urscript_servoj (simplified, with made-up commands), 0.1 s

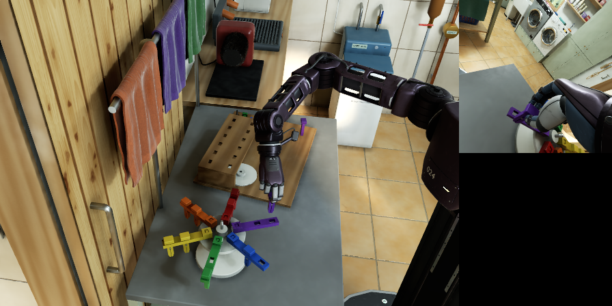R joints 92 57 -101 97 118 -54 -54, 486 -168 201, 3 -1 -100, 14 99 0, 15, tips 13 25 104, 20 53 105, 5 53 105, -8 35 48, -18 35 43. Torso joints 751. Base. Camera 857 640 1093, -22 -73 -65, -96 27 2
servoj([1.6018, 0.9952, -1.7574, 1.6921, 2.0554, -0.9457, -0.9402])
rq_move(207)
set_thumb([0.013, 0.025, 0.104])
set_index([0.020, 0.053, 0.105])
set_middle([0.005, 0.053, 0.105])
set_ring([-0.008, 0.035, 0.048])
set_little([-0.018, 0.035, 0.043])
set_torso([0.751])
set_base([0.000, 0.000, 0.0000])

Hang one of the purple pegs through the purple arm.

servoj([1.5871, 0.9294, -1.7620, 1.6304, 2.1148, -0.9821, -1.0726])
rq_move(254)
set_thumb([0.014, 0.039, 0.100])
set_index([0.019, 0.046, 0.103])
set_middle([0.005, 0.047, 0.102])
set_ring([-0.008, 0.036, 0.047])
set_base([0.000, 0.000, 0.0003])
